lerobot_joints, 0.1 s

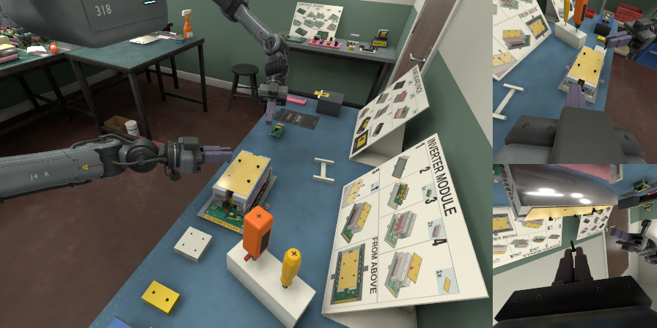R joints 3 45 -79 119 38 -5 18, 334 -21 173, 76 63 -16, -64 77 0, 8. L joints 0 67 -30 113 -37 17 33, 375 200 176, 22 -84 -50, -97 -26 0, 0. Torso joints 515. Base. Camera 579 -473 584, -29 70 -65, 91 41 4
{"right_j1.pos": 3.2, "right_j2.pos": 44.9, "right_j3.pos": -78.8, "right_j4.pos": 118.5, "right_j5.pos": 38.3, "right_j6.pos": -4.6, "right_j7.pos": 18.3, "right_grip.pos": 9, "left_j1.pos": -0.3, "left_j2.pos": 66.6, "left_j3.pos": -29.8, "left_j4.pos": 112.7, "left_j5.pos": -37.0, "left_j6.pos": 17.4, "left_j7.pos": 32.9, "left_grip.pos": 0, "t1.pos": 515.4, "forward.pos": 0.0, "left.pos": 0.0, "turn_left.pos": 0.0}

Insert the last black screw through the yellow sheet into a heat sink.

{"right_j1.pos": 2.5, "right_j2.pos": 43.2, "right_j3.pos": -78.7, "right_j4.pos": 113.6, "right_j5.pos": 38.5, "right_j6.pos": 0.0, "right_j7.pos": 20.7, "right_grip.pos": 7, "left_j1.pos": -0.4, "left_j2.pos": 66.6, "left_j3.pos": -29.7, "left_j4.pos": 112.7, "left_j5.pos": -37.0, "left_j6.pos": 17.5, "left_j7.pos": 32.9, "left_grip.pos": 0, "t1.pos": 515.4, "forward.pos": 0.1, "left.pos": 0.1, "turn_left.pos": 0.0}
